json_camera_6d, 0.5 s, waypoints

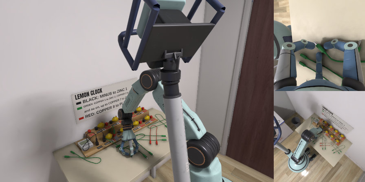R -34 388 970, 16 97 -20, -18 23 96, 27, tips 0 -21 133, 19 10 133, -19 10 133. Base. Camera 697, -4 -94 -34
{"arm": {"position": [-0.034, 0.388, 0.970], "rotation": [-0.970, 0.118, -0.213, -0.182, 0.231, 0.956], "gripper": 0.027, "thumb": [0.000, -0.021, 0.133], "index": [0.019, 0.010, 0.133], "middle": [-0.019, 0.010, 0.133]}, "base": [0.000, 0.000, 0.000]}

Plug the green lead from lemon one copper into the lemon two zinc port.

{"arm": {"position": [-0.034, 0.393, 0.971], "rotation": [-0.970, 0.118, -0.213, -0.180, 0.239, 0.954], "gripper": 0.012, "thumb": [0.000, -0.017, 0.133], "index": [0.011, 0.007, 0.133], "middle": [-0.010, 0.006, 0.133]}, "base": [0.000, 0.000, 0.000]}
